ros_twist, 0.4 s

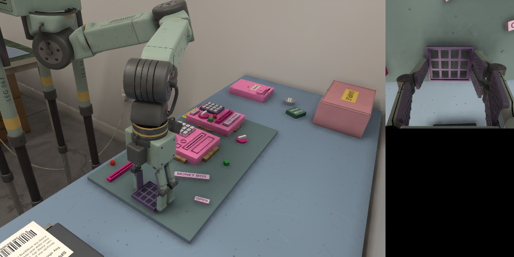R 725 -157 35, 0 0 -100, 100 -3 0, 64. Base. Camera 1010 -476 451, -45 73 -52, 83 55 6

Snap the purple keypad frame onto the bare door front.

twist: {linear: {x: -0.053, y: 0.142, z: 0.093}, angular: {x: 0.00, y: 0.00, z: 0.02}}
gripper: {position: 0.054}
cmd_vel: {linear: {x: 0.000, y: 0.000}, angular: {z: 0.000}}
